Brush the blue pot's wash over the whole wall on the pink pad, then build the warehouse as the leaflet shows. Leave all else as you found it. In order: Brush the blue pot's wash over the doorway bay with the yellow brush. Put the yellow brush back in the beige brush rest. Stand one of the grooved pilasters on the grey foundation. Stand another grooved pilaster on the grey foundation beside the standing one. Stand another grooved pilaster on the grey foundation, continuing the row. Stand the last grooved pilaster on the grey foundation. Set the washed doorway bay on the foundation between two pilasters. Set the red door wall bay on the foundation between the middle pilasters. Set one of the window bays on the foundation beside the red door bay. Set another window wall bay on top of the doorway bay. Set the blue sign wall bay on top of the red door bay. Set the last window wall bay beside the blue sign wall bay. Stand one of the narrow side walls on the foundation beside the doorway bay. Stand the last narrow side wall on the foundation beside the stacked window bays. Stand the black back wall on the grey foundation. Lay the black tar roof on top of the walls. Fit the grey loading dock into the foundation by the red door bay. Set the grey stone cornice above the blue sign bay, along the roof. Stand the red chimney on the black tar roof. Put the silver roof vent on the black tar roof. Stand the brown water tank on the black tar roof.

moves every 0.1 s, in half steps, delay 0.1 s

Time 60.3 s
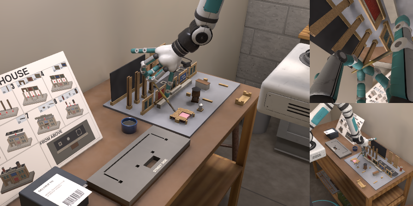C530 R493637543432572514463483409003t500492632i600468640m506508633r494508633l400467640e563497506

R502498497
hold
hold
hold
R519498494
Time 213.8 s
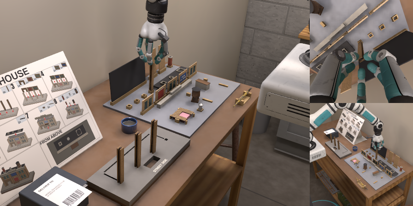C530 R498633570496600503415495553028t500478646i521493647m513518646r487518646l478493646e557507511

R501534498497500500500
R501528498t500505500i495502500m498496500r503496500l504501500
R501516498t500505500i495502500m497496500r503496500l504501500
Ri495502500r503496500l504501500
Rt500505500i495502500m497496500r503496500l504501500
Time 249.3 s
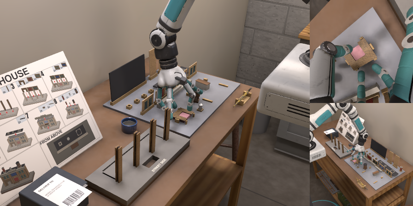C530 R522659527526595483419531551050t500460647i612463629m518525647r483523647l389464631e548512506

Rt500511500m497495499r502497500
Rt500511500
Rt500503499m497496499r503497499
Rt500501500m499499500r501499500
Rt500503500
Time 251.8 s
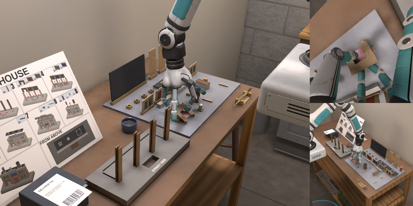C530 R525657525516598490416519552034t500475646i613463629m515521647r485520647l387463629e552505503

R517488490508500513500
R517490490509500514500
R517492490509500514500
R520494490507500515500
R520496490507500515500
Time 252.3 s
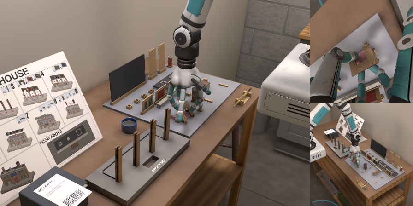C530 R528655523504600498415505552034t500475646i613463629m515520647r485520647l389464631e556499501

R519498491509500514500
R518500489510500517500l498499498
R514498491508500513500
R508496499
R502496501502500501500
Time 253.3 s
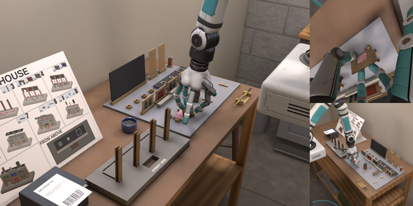C530 R532654521492600505415490552034t500475646i613463629m515520647r485520647l387463629e560494499

hold
hold
R503500500t500503500m498497500r502497500
R503502500t500505500m497496500r503496500
Rr503496500
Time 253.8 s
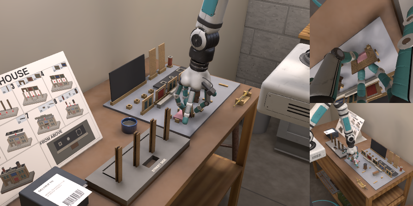C530 R532655521492600505415490552030t500477647i613463629m514519647r487519647l387463629e560495499

Rt500505500m497496500r503495500
Rt500505500m497496500r503495500
Rt500505500m497496500r503495500
Rt500505500m497496500r504495500
Rt500505500m497496500r504495500
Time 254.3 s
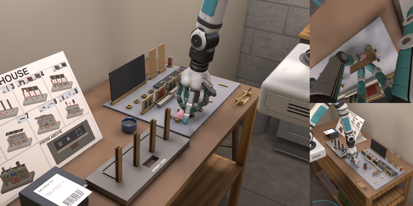C530 R532655521492600505415490552015t500485647i613463629m510513647r491512647l387463629e560495499

Rt500505500m497495500r504495499
Rt500505500m497495500r504495499
Rt500505500m496495500r504494501
Rt500505500m495495500r504495502
Rt500500499m494494501r503497501
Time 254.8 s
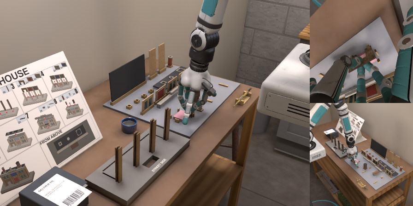C530 R532655521492600505415490552003t500491647i613463629m507508649r494507650l387463629e560495499

Rt500505497i499500501m495495496r505494494l501500501
Rt500510494i496501504m493492492r508490491l504501504
Rt500514491i493502506m491490488r510488488l507502506
Rt500513492i493502506m491490490l507503506
Ri494502505l506502505
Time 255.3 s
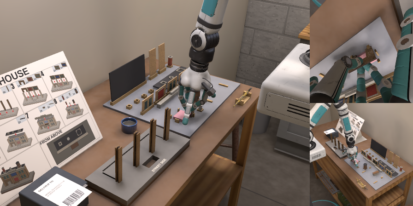C530 R532655521492600505415490552001t500493646i608465634m506507647r494507648l393465634e560495499

R502492501t500511494i494502505l506502505
R502482501i494502505l506502505
R503476500i494502504l506502504
R503474500
R503478500
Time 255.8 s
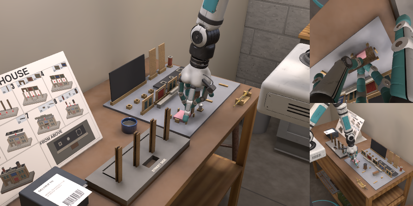C530 R532650521492599505415490552001t500493646i599468640m506507647r494507648l401468640e562491497

R503482500i497501502l503501502
Rt500511493i495501503l505502503
R502496501
hold
hold
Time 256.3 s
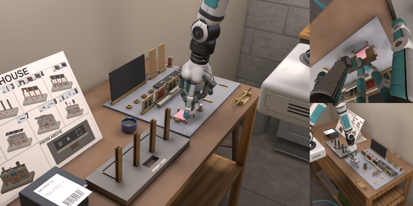C530 R532648521492600505415490552001t500493646i594469643m506507647r494507648l406470643e564490496

R497478488i499501500l502500501
R490454473
R479434457
R473422445499500502500i497501501
R467420436
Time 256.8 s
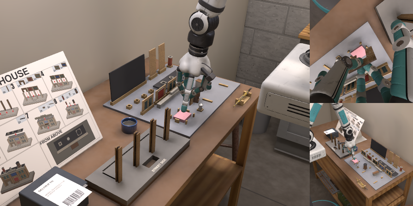C530 R527635513491599506415490552001t500493646i592470644m506507647r494507648l408470644e570481484

R464424431497500500500
R459432428
R454440424
R450450419497500500500
R448460415496500502500
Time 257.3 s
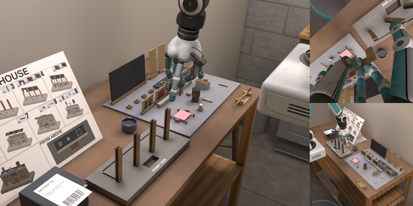C530 R515618492491600505416490553001t500493646i590471644m506507647r494507648l408470644e579474469

R445468413
R445476410496500502500
R445486410
R443492411
R442498410496500502500
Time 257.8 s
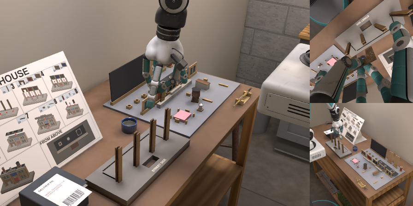C530 R501612470490599503416490553001t500493646i590471644m506507647r494507648l408470644e577475463

R443506411
R447522414
R451534422496500502500
R465538442
R480534466
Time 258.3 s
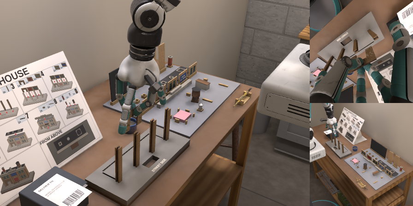C530 R485619446490599501416490553001t500493646i590471644m506507647r494507648l408470644e561482454

R493520485i499500501m491490492l501501500
hold
R504498501
Rl502501501
hold
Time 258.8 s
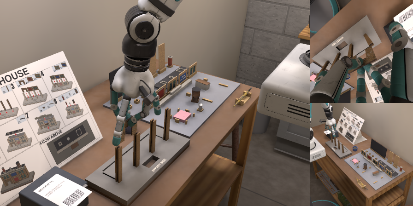C530 R484622443489599501416490553001t500493646i589471645m506507647r494507648l409471644e559484453

hold
R503500502
R503502502
R503502502
R503504502
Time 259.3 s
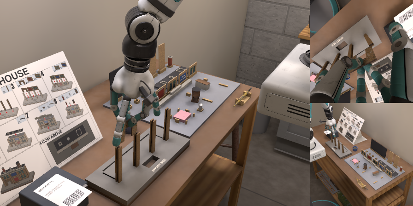C530 R484622444489599501416490553001t500493646i589471645m506507647r494507648l411471645e559484453

R503506502
R504504501
R506502502502500501500
R503502500507498498500
R499504494512500494500
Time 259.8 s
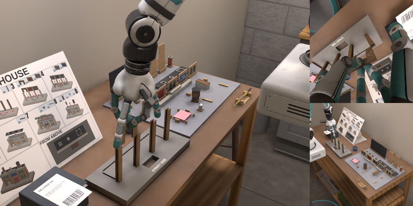C530 R484624444490599503416490553001t500493646i589471645m506507647r494507648l411471645e557485452

R499506494509500494500
R500506497
R502506501
R503506500
hold
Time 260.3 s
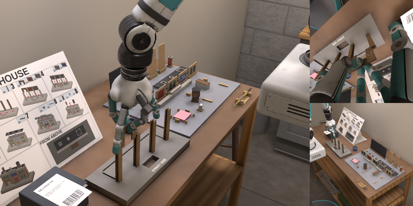C530 R483626443492599507415490552001t500493646i589471645m506507647r494507648l411471645e555487450

hold
hold
R503518502
R503540502
R502558501
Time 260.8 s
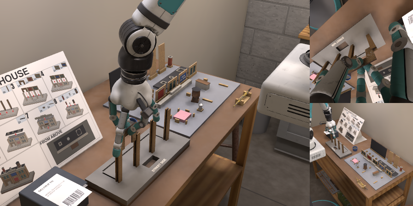C530 R484631443493599507415490552001t500493646i589471645m506507647r494507648l411471645e552489450

R503566500
R503568500m490491492r510488490
R503564500
R504550501
R503534502
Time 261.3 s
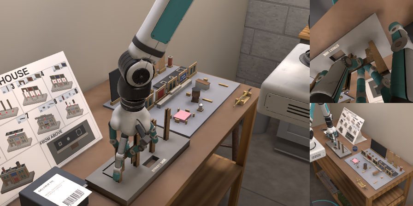C530 R483648443493599507415490552001t500494646i589471645m506508647r494507648l411471645e542499448

R503516502
hold
R503498500
hold
hold
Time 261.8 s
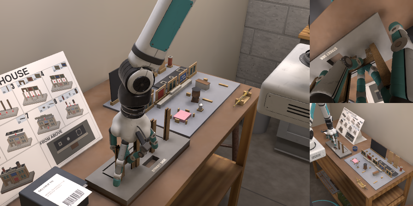C530 R483651443492599507415490552001t500494646i589471645m506508647r494507648l411471645e541501448

hold
R503500502t500505497m495495496r506494496
R504502501t500499500m500499500r500499500
Rm500501500r499500500
Rm500501500r500500499
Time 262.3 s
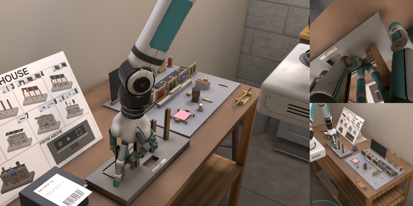C530 R483651443492599507415490552004t500492646i589471645m507509648r493508649l411471645e540501448

Rt500500499m500501499r500501499
R502498501t500499499m500501499r500501499
R502490501t500495499i502500499m502503499r498504499l498499499
R502480501t500489500i512496493m504505499r496506499l488496493
R500460503t500489501i515495491m505506499r496507499l485495491
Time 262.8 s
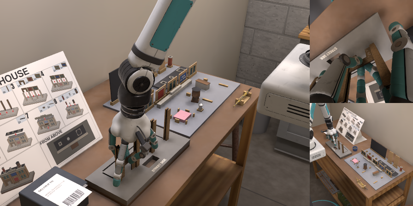C530 R483650443492599507415490552011t500487645i592470644m508511647r491511647l408470644e541500448

R496438505t500493502i515495491l485495490
R494416508t500498501i512496491m502503500l488496491
R495402514i508497493l491497492
R496398522i504499497l493498494
R499400532i504499497
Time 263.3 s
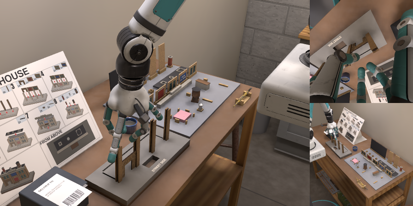C530 R482627446492599507415490552024t500480647i608465634m512516646r488516647l390464631e553488452

R503410550i504499496l498499498
R508426570i503499497
R515456588i503499497
R521484597
R524506599
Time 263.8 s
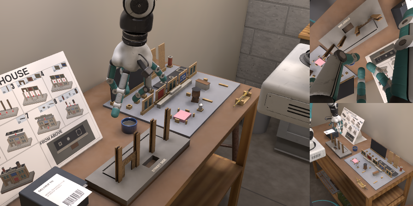C530 R484612466492600506415490552024t500480646i610464632m512516646r488516647l388463629e564480460

R524516599i504499496
R526526601500502500500i503499497
R527530599i503499497
R526534596
R527536595
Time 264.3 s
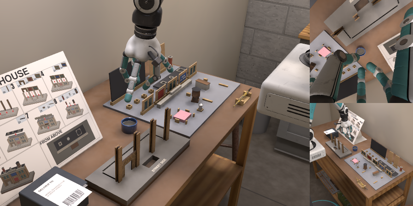C530 R490619493493600506416491553024t500480646i611464631m512516646r488516647l388463629e563482471

R527538595500500503500
R527540595
R527540595500500500500
R526540593
R527540592
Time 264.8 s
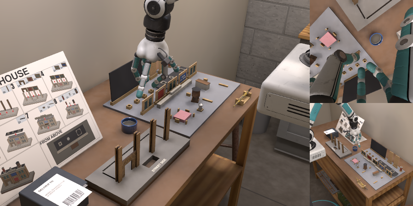C530 R497631519492600505416491553024t500480646i611464631m512516646r488516647l388463629e559489486

R527542592
R528544590
R529546588
R528546587
R527544582
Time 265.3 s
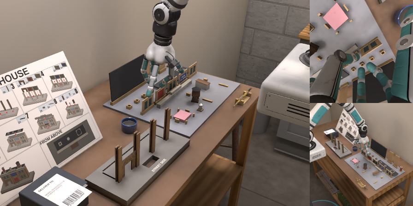C530 R504643543492600505416491553024t500480646i611464631m512516646r488516647l388463629e556499502

R522534565
R517524545
R509512522
hold
hold
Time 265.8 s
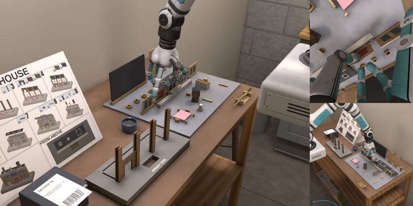C530 R507650554492600505416490553024t500480646i611464631m512516646r488516647l388463629e556505509

hold
hold
hold
hold
hold
